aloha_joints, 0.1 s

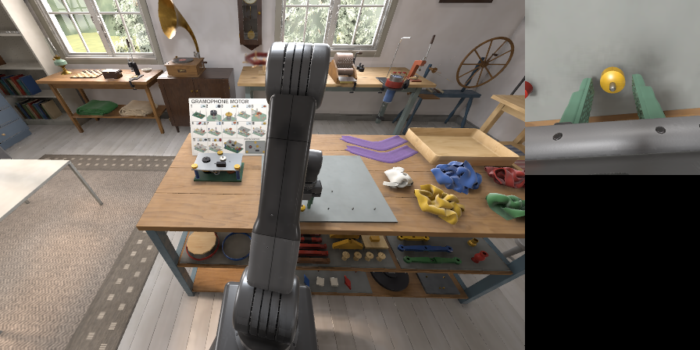R joints 9 40 101 0 39 -10, 470 -133 36, 0 0 -100, 2 -100 0, 43. Torso joints 430. Base. Head 3 41. Camera -84 3 679, 75 3 -66, 5 -100 0
[0.161, 0.699, 1.765, 0.001, 0.681, -0.179, 0.39, 0.430, 0.000, 0.000, 0.000, 0.045, 0.720]

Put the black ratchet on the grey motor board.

[0.145, 0.636, 1.747, 0.001, 0.762, -0.163, 0.39, 0.430, 0.000, 0.000, 0.000, 0.043, 0.721]
